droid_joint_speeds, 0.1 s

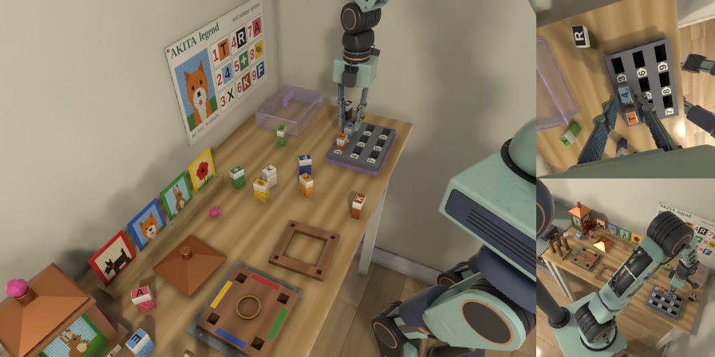R joints -4 38 -2 111 2 31 61, 489 13 79, 0 0 -100, -87 -49 1, 32. Torso joints 406. Base. Camera -118 617 642, 65 -35 -68, -53 -85 -6

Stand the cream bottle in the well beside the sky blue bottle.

[-0.38, -0.33, -0.09, -0.01, 0.06, 0.35, 0.42, 0.77, 0.000, 0.000, 0.000, 0.00]
